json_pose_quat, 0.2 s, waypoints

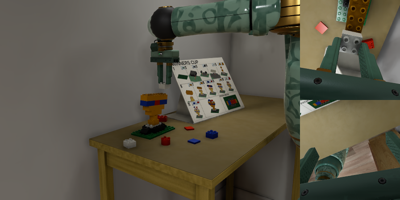R 544 -362 1188, 0 0 -100, 0 -100 0, 110. L 579 202 997, 1 1 -100, 98 20 1, 30. Base. Camera -269 876 1134, 80 -57 -19, -58 -81 -2
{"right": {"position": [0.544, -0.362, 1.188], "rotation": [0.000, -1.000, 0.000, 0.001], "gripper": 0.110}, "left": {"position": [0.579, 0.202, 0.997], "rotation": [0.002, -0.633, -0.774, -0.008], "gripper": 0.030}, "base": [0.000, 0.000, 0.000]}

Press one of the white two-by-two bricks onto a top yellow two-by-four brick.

{"right": {"position": [0.543, -0.361, 1.188]}, "left": {"position": [0.580, 0.223, 1.003], "rotation": [0.002, -0.617, -0.787, -0.007], "gripper": 0.000}, "base": [0.000, 0.000, 0.001]}
